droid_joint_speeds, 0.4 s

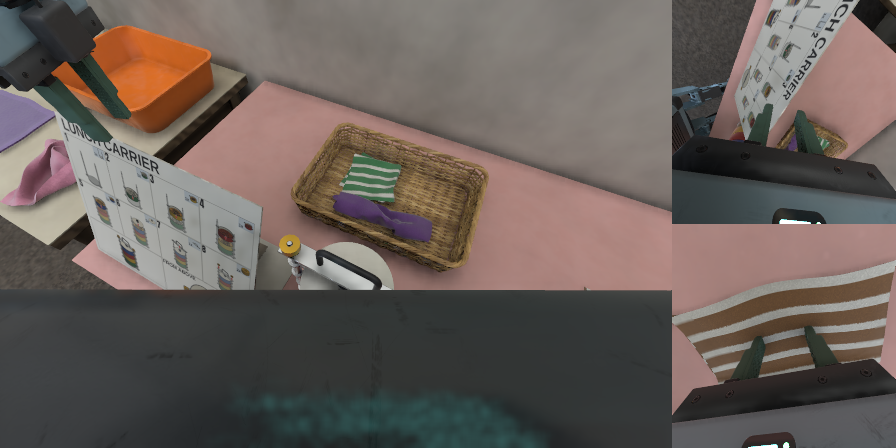R joints 92 111 -110 108 85 -51 28, 194 -610 814, 1 0 -100, -51 -86 -1, 56. L joints 132 57 -88 113 -71 103 -41, 417 276 1142, 0 0 -100, 99 -16 0, 31. Torso joints 455. Base. Head 0 60. Camera 150 1 1354, 50 0 -87, 0 -100 0

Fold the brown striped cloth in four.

[0.00, 0.00, 0.00, -0.01, 0.01, 0.00, -0.01, 0.52, 0.00, 0.00, 0.00, 0.00, 0.00, 0.00, 0.00, 0.71, 0.000, 0.000, 0.000, 0.000, 0.00, 0.00]
